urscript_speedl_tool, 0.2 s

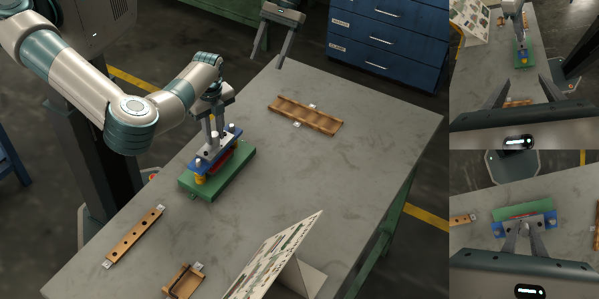R -90 1071 1030, 0 100 0, 83 0 56, 29. L 74 975 1254, -37 77 -53, -81 0 58, 79. Base. Camera 1214, -4 74 67, 100 6 0

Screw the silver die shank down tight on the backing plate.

speedl(in_tool([-0.001, -0.001, 0.000, 0.00, 0.00, 2.04]), a=5) # right
rq_move(219) # right
speedl(in_tool([0.000, 0.000, 0.000, 0.00, 0.00, 0.00]), a=5) # left
rq_move(98) # left
set_base([0.000, 0.000, 0.00])
